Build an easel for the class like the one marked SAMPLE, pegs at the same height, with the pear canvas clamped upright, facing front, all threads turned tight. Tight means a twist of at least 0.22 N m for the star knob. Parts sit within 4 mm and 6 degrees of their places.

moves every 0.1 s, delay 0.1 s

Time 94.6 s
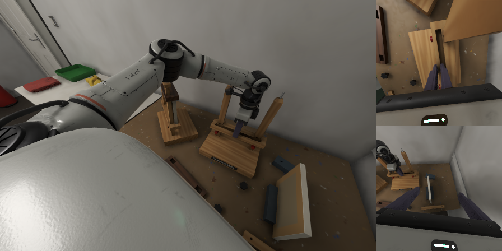C545 R573524244546576546571500429128e563473140 L554611350500600500551500586010e482524340 E545545

hold
hold
E491500
E466500
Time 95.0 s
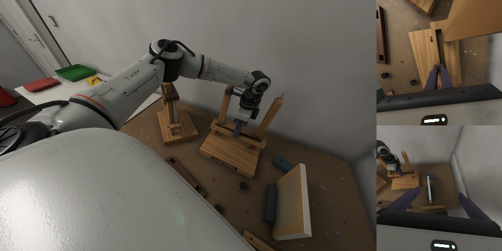C545 R573524244545576546571500430128e563473140 L553611350500600500551500586010e481524340 E545545

E432500
E401500
E382500
E381500
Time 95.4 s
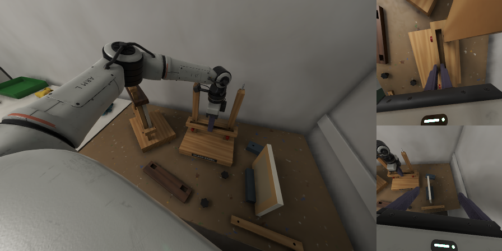C545 R566524265530576557588500453128e586473164 L516611361500600500524500597010e450524331 E528545

E397500
E429500
hold
hold
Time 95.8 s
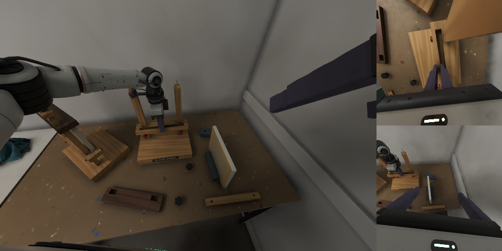C545 R546524290504576564600500493128e606473206 L461611358500600500482500598010e413524303 E504545

hold
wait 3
L500500500500500500510
L500500500500500500506
hold
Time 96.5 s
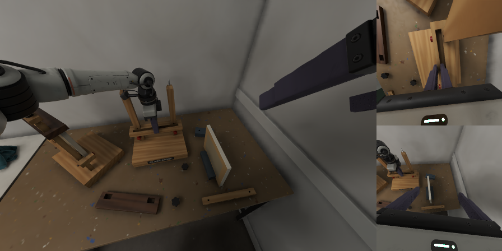C545 R544524292502576564600500497128e606473209 L457611356500600500479500598010e411524300 E502545

hold
hold
L500492499
L500479497500500499532
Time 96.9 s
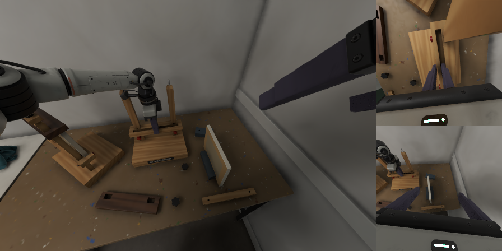C545 R544524292502576564600500497128e606473209 L457610356500600500479500598016e411524300 E502545

L504474493501496499500
L510479488502491500534
L518484482503487501500
L526485475503484500500
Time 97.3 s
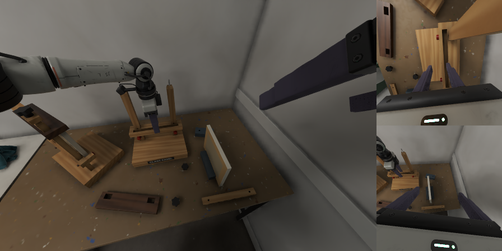C545 R544524292502576564600500497128e606473209 L460601353500600503470497595050e408519299 E502545

L533485472504481499500
L536486473504479499500
L538487477504478498500
L540488481503476498500e525484503
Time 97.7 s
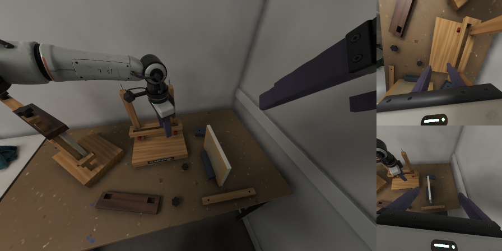C545 R544524292502576564600500497128e606473209 L475594341499600509444492583050e411511298 E502545

L542489486502473497500e532485504
L545490490502470496500
L546491494500469496500
L546492498498468496500
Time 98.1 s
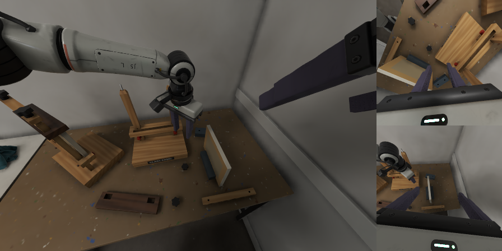C545 R544524292502576564600500497128e606473209 L493590335499599513415493552050e424505300 E502545

L547493498497467496500
L548493495496467496500
L545496490495470497500
L541500486495474498500
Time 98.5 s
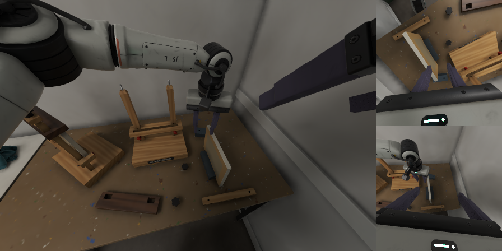C545 R544524292502576564600500496128e606473209 L514587334499600506400499506050e444506300 E502545

L532506486496479498500
L520512490497486499500
L510512494498492499500
hold
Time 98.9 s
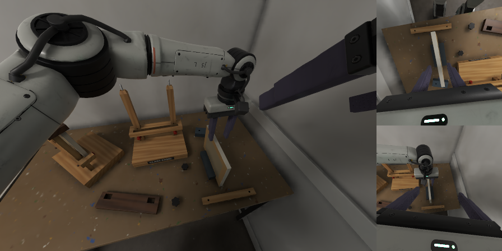C545 R544524292502576564600500497128e606473209 L526590328500600500402500478050e458510299 E502545

hold
hold
L500501500
L499508500
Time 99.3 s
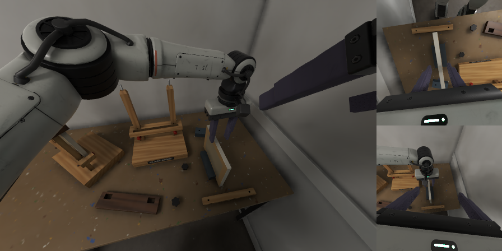C545 R544524292502576564600500497128e606473209 L526591328501600500403500477050e458511299 E502545

L499516499
L499520499
L499520499
L500519500
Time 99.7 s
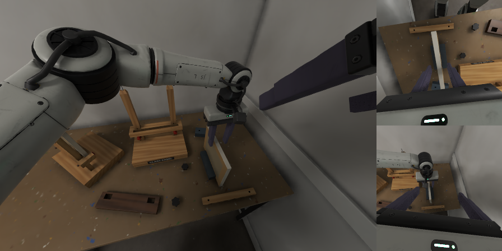C545 R544524292502576564600500497128e606473209 L526597328501600500403500477050e458513300 E502545

L500518500
L500511500
hold
hold
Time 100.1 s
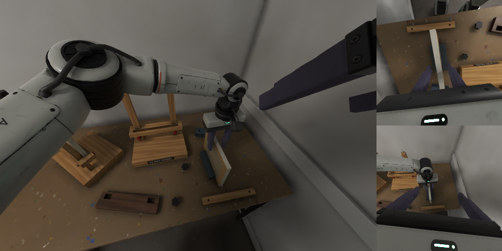C545 R544524292502576564600500497128e606473209 L526604328501600500403500477050e458517300 E502545

L500500500500500501496
hold
L500500500
hold
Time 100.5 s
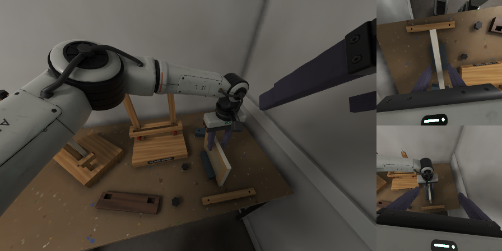C545 R544524292502576564600500497128e606473209 L526604328500600500403500477050e459517300 E502545

hold
hold
hold
L500500500500500500496
hold
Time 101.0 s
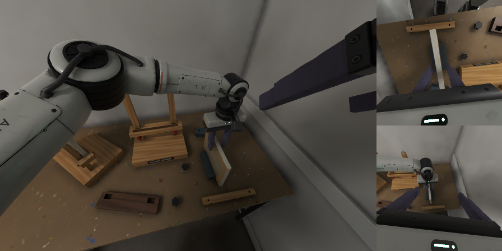C545 R544524292502576564600500497128e606473209 L526603328500600500403500477042e459517300 E502545

L500500500500500500496
hold
L500500500500500500496
hold
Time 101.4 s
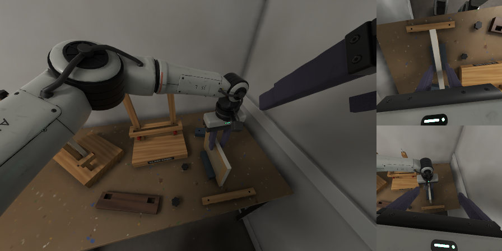C545 R544524292502576564600500497128e606473209 L526603328500600500403500477034e459517300 E502545

L500500500500500500496
hold
L500500500500500500496
hold
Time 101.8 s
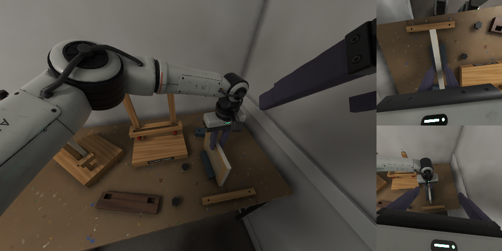C545 R544524292502576564600500497128e606473209 L526603328500600500403500477026e459517300 E502545

L500500500500500500496
hold
L500500500500500500496
hold
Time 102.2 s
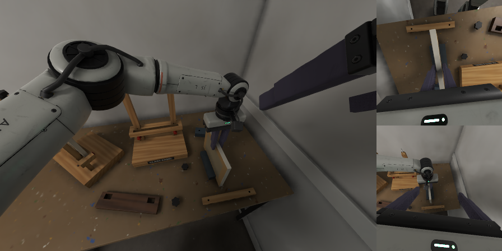C545 R544524292502576564600500497128e606473209 L526603328500600500403500477018e459517300 E502545

L500500500500500500496
hold
L500500500500500500496
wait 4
L500489500
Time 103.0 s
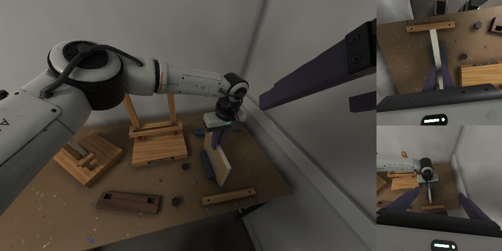C545 R544524292502576564600500497128e606473209 L526603328500600500403500477015e459517300 E502545

L500477500
L500470500500501499500
L498469501500503500500
L494470505500508500500
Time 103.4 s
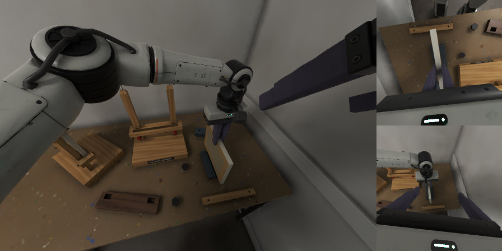C545 R544524292502576564600500497128e606473209 L526594328500600500402500478015e458513300 E502545

L488473508500512500500
L478477513500517500500
L469481516500523500500
L463484516500527500500
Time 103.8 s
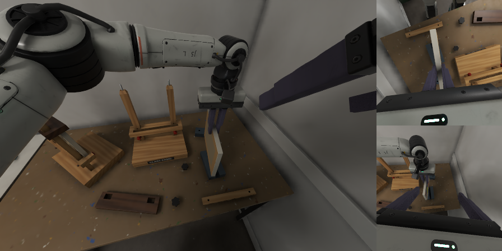C545 R544524292502576564600500497128e606473209 L519583332500600500400500500015e453508300 E502545

L459486513500529500500e466493502
L459486510500531500500e465493500
L459484508499531500500e465495498
L459481506500531501500
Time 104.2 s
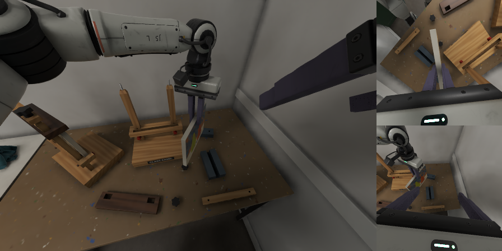C545 R544524292502576564600500497128e607473209 L501576337501600500410501544015e437505300 E502545

L459480506500530500500
L459479508500529500500
L458479511500528500500
L458481515500527501500
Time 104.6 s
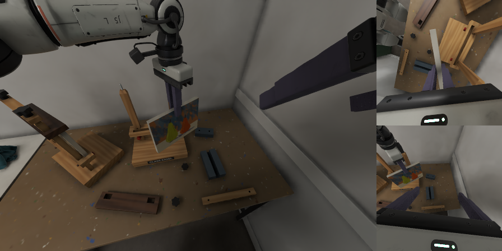C545 R544523292502576564600500497128e607473209 L483567341501600500438500579015e422503298 E502545

L458484518500525501500
L460490522500522500500
L462495524500519500500
L470501521500513500500
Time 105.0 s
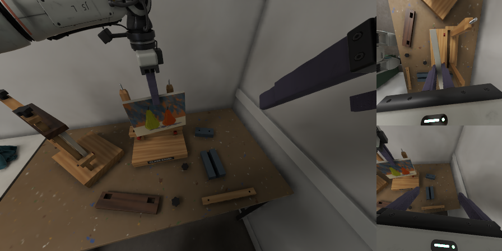C545 R544523292502576564600500497128e607473209 L465561349501600500470500595015e413504296 E502545

L480507515500506500500
L490515508500502501500
L497519503
L500513501
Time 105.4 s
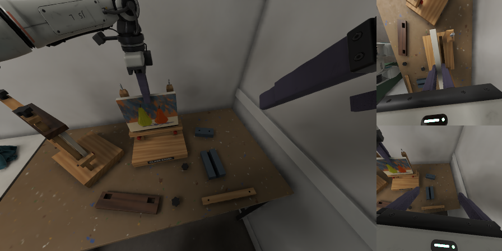C545 R544523292502576564600500497128e606473209 L457566355500600499478501598015e411507297 E502545

L500504500
hold
hold
L499500507
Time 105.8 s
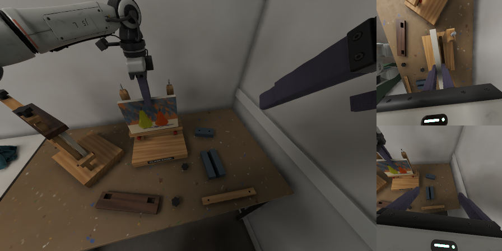C545 R544523292502576564600500497128e606473209 L457568355500600499478501598015e410509297 E502545

L499501514501501500500
L499504513
L499505507
L499503503
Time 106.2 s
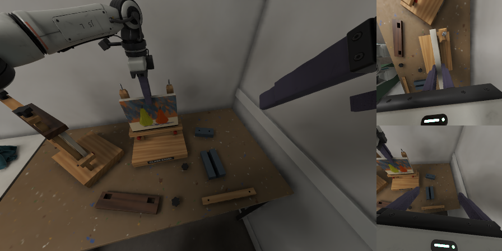C545 R544523292502577564600500497128e606473209 L457569359500600500479500598015e413510298 E502545

hold
hold
hold
L500500500
L500503500
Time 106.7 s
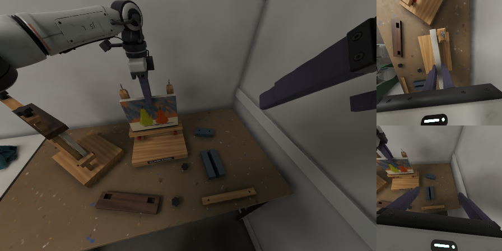C545 R544523292502576564600500497128e606473209 L457570360500600500479500598015e413510298 E502545

L501505499
L500505499
L500504500
L500505500
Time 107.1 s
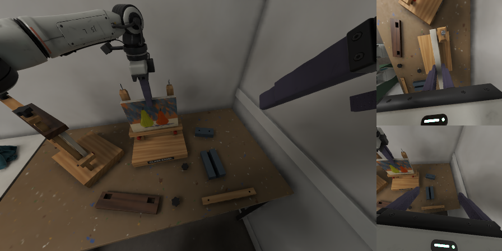C545 R544523292502577564600500497128e606473209 L457572360500600500479500598015e413511298 E502545

L500505500
L500505500
L500505500
L500505500
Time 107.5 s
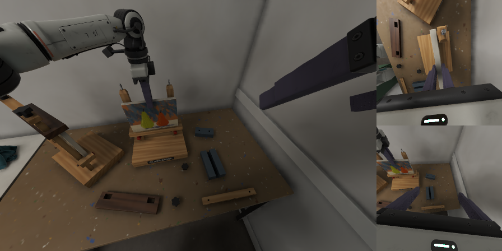C545 R544523292502576564600500497128e606473209 L457574360500600500479500598015e413512299 E502545

L500503500
L500503500
hold
L500500500
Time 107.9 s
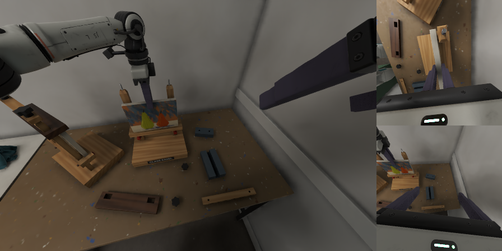C545 R544523292502576564600500497128e606473209 L457575360500600500479500598015e413512299 E502545

hold
hold
hold
hold
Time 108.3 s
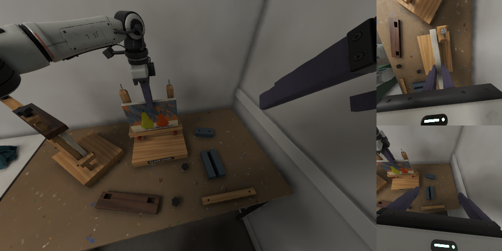C545 R544523292502576564600500497128e606473209 L457575360500600500479500598015e413512299 E502545

hold
E504500
E524500
E555500
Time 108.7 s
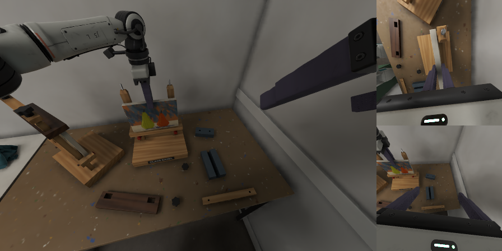C545 R544523292503576564600500496128e606473208 L458575360500600500480500598015e413512300 E503545

E586500
E602500
E598500
E573500
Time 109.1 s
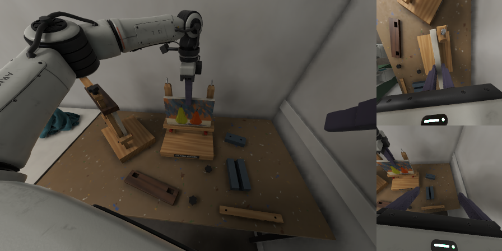C545 R563523271525576559592500461128e592473172 L505575366500600500515500599015e442512324 E523545

hold
hold
hold
hold
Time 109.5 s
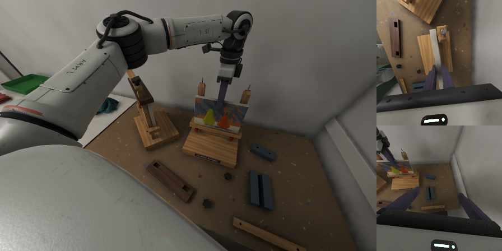C545 R569523258536576553583500444128e579473155 L531575361500600500534500594015e461512333 E534545

hold
hold
hold
L500501500500500500524
hold
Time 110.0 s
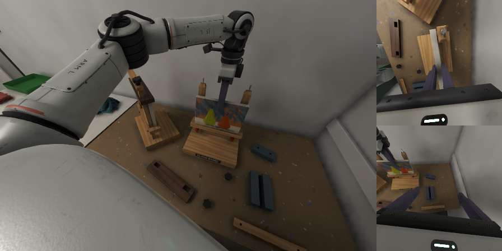C545 R569523258536576553583500444128e579473154 L531575361500600500534500594015e462512333 E534545

hold
hold
hold
hold
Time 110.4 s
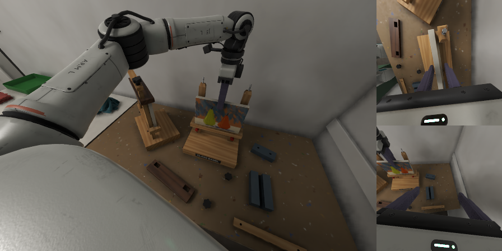C545 R569523258536576553583500444128e579473154 L531575361500600500534500594040e462512333 E534545

L500492500
L500478500
L499470498499500500516
L497470496499501499500
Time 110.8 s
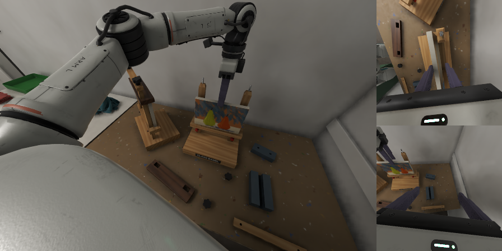C545 R569523258536576553583500444128e579473154 L531569361500600500534500594050e462511332 E534545

L493473489499502498530
L486478479498503498500
L480486472498504497500
L474496468497505497500
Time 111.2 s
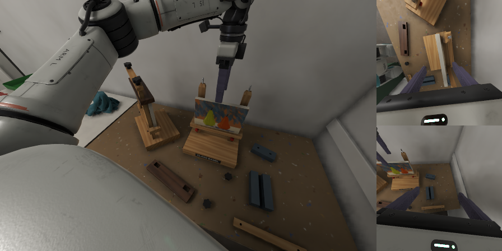C545 R569523258536577553583500444128e579473154 L527558355503600498537501593086e457506332 E534545

L469509466497505496500
L466521465497506496500
L464533465496506496500e450517500
L464542467496505496500
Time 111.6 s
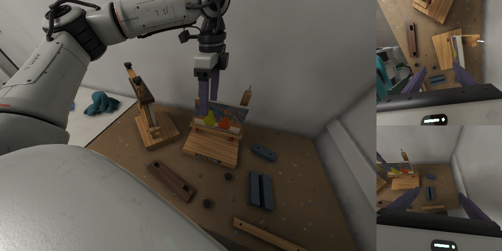C545 R569523258536577553583500444128e579473154 L513564340509599495545501589086e437509334 E534545

L465548470497505497500
L467550472497504497500
L468551474497504497500
L469552475497504497500
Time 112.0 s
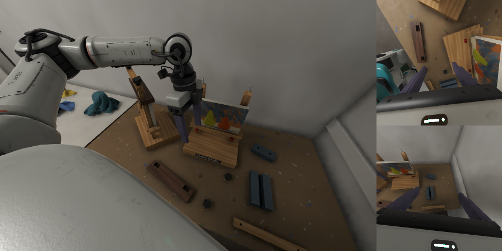C545 R569524258536577553583500444128e579473154 L499585327514598490551501586086e416519331 E534545

L470553476498503498500
L470553476498503498500
L471552477499503497500
L472551478499503497500
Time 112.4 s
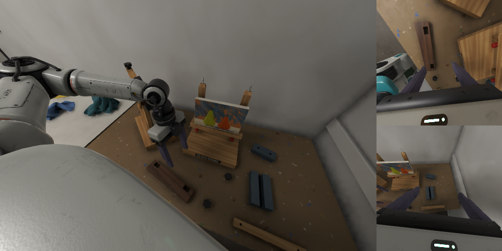C545 R569524258536577553583500444128e579473154 L485608316518598487556501583086e401530324 E534545

L476546480499503498500
L482538484499503498500
L488525490
L494510496
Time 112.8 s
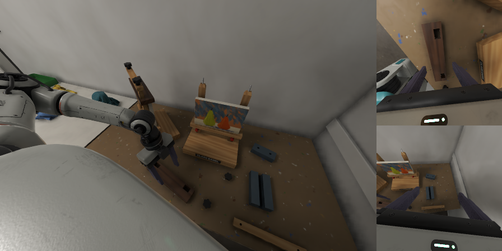C545 R569523258536577553583500444128e579473154 L476627308521597485559500581086e392535317 E534545

hold
hold
L501500501
L500505501e502498503
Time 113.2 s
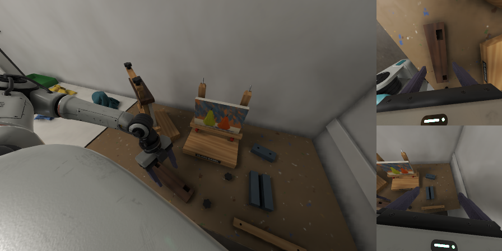C545 R569524258536576553583500444128e579473154 L475628308521597485559500581086e391536316 E534545

L499512503499501500500e503499504
L500517503e504502505
L500519501e506505505
L500519500e506503506
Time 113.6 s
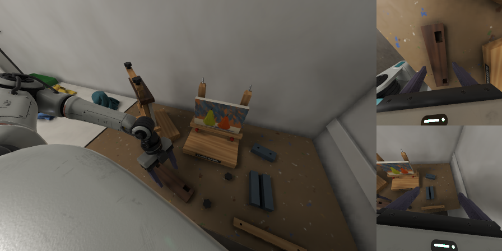C545 R569523258536577553583500444128e579473154 L475633309521596484560501580086e393536318 E534545

L500519500
L500515501
hold
L500501500
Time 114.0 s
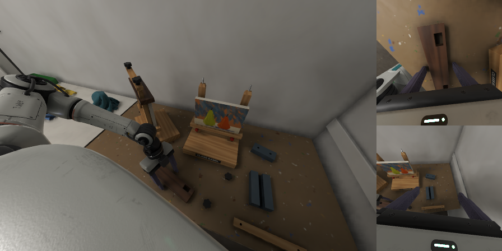C545 R569523258536576553583500444128e578473154 L475640309520596484560501580086e396538320 E534545

hold
L500500500500500500460
L500500500500500500460
L500500500500500500460
hold
L500500500500500500460
